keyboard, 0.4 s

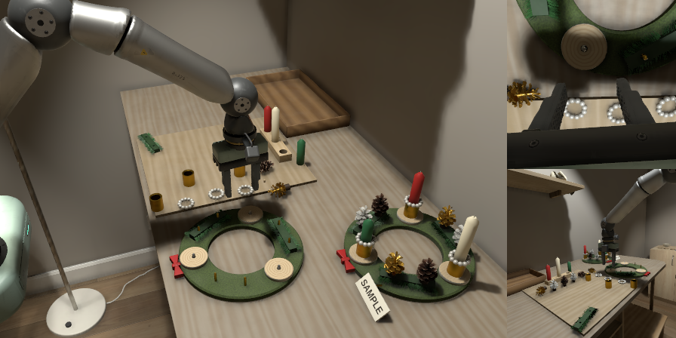R -35 612 802, 0 100 0, -92 0 -38, 54. Camera 1572, -1 57 82, 100 1 0

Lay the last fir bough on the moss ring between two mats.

> a62 r5 w67 q2
